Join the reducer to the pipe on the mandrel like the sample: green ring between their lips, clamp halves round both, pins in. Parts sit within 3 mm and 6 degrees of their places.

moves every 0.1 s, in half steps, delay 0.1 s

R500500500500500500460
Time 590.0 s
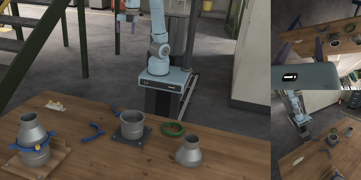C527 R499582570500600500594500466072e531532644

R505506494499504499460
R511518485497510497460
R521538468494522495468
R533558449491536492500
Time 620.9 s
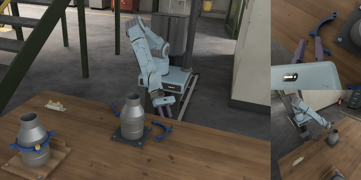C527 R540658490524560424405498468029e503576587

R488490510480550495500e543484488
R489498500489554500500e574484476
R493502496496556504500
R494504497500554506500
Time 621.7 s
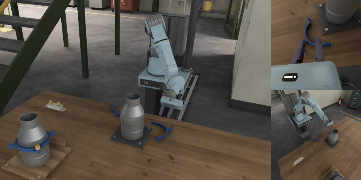C527 R537657493459548422411497545029e531572580

R508510488503560497500
R509510478503560494500
R513514474501558493500e551570460
R520514475500554492500e544578461
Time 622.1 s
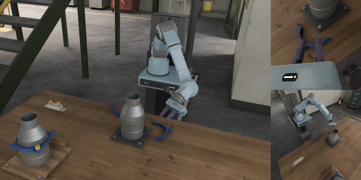C527 R537659491431550448439497579029e546580573

R525512479500552492500
R529512483501546493500
R526512486501540493500
R522508491500532494500
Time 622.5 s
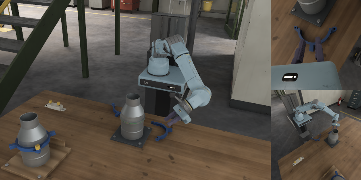C527 R542662487419555478473499596029e556597566

R520506494500524497500
R511504497500514500500
hold
R500500500
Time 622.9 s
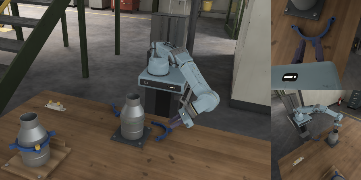C527 R546663485418557493491500600029e563611563

hold
hold
R501506499
R501514499499498499500
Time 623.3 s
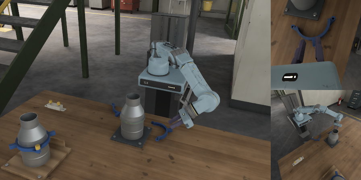C527 R546663485418557493491500600029e563611563

R501524499
R499530499
R501530499
R501522499500500500472
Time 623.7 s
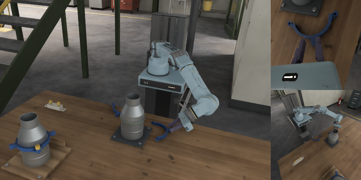C527 R546669485419557492491500600029e563613562

R501510499
hold
hold
R500494500
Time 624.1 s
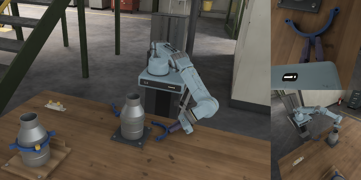C527 R546671485419557492491501600014e563616562

R499484499
R494464497
R488446495500498500500
R477430492
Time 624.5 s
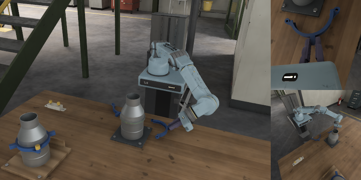C527 R546665484419557492490500600013e563614562

R468428490500498500500
R457432488500498500500
R451446488
R451470491
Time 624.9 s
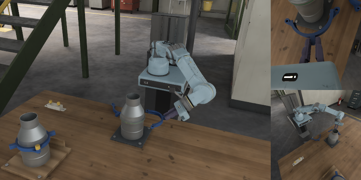C527 R538651482419558491489500599013e559605563

R454486493
R463496496
R476498497
R490500499
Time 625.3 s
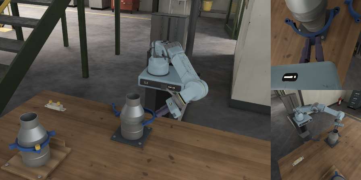C527 R529648481419558491489500599013e553603563

hold
hold
hold
R497498497500498500500
R491498495
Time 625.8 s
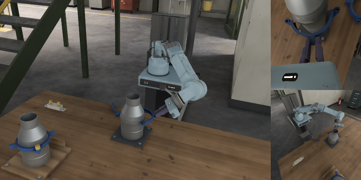C527 R528648480419558490489500599013e553603563

R484498496
R479500497
R479500497
R479500497
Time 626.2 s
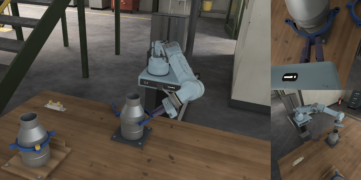C527 R525647480419558490488500599013e551603563

R479500497
R477500498
R483500498
R490500499
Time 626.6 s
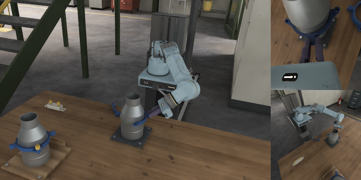C527 R520648479419558490488500599013e548603563

R496500499
hold
hold
R497500500499500501513
hold
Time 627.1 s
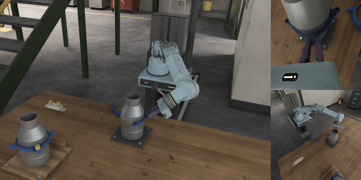C527 R520648479419558490488500599013e548604563

hold
hold
hold
R501498501
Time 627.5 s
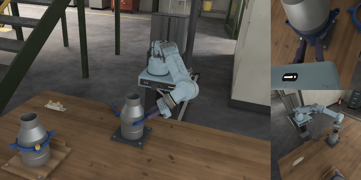C527 R519648479419557490488501599026e548603563

R506498503
R510500504
R513506501500498500500
R515510495501496501500
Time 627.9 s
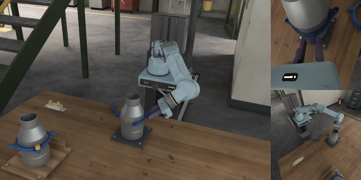C527 R521648479419557490488501599026e548602563

R515510487501494501500
R510506474500488503500
R503504464499482504500
R498502460497478506500
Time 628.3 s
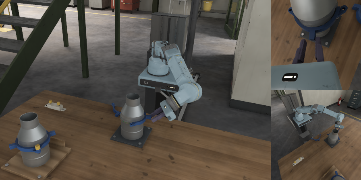C527 R523649475419556484481500598026e550606563

R491502459499478507500
R484500461499476507500
R480500463497476506500
R476498464497476506500
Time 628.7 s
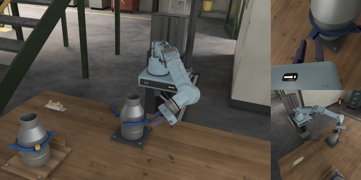C527 R521650467420552470465500593026e550610562

R470500467497478506500
R469502472496478504500
R474500478496480504500
R478500485497486503500
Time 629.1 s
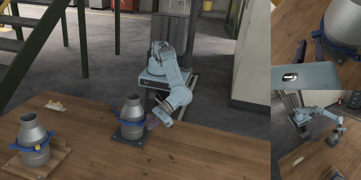C527 R515650460424548456450500586026e545609562

R488500492499492501500
hold
hold
hold
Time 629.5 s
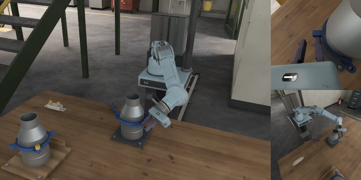C527 R513650459426547452445500584026e542607562

R500498503
R505496507
R513490512
R523482516500498500500
R525468517503490500500e492444517
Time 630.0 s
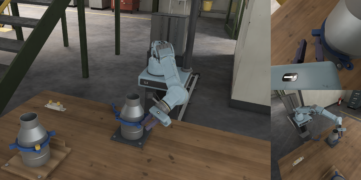C527 R514649460426547452445500584026e543604563

R520458516504480501500
R507446510507464501500
R500442503509452502500
R493436505511446502500
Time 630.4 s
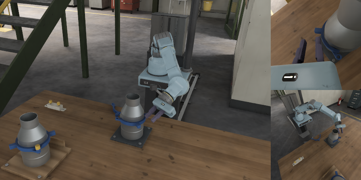C527 R518640463434548442433497574026e539589569

R496436507511442502500
R498438514511442502500
R499442521511442502500
R504448525511450502500
